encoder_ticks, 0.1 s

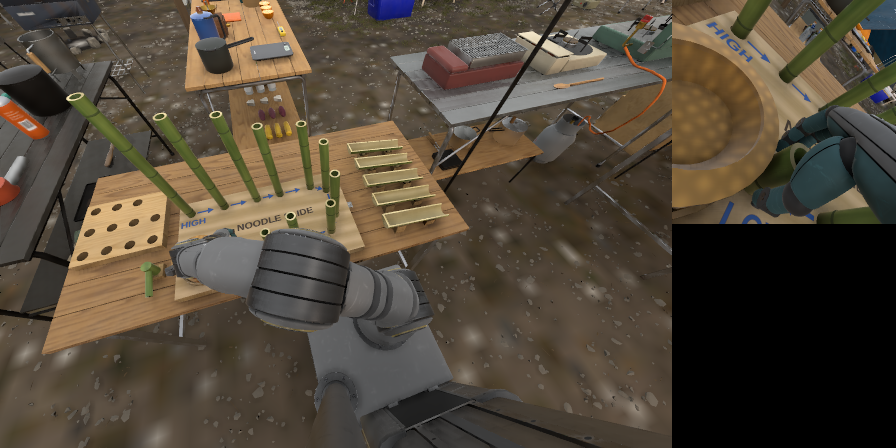R joints -88 29 -30 107 -34 39 96, 350 349 65, 0 1 -100, 99 -15 0, 40, tips 13 13 105, 18 66 105, 3 66 106. Torso joints 416. Base. Head -17 59. Camera 4 140 653, 50 -15 -85, -29 -96 0
1049,2376,1707,3264,1663,2497,3145,40,13,13,105,18,66,105,3,66,106,416,0,0,2048,1853,2717

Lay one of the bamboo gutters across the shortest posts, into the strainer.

1047,2336,1707,3255,1667,2540,3119,40,13,13,105,18,65,105,3,66,106,416,0,0,2048,1855,2717
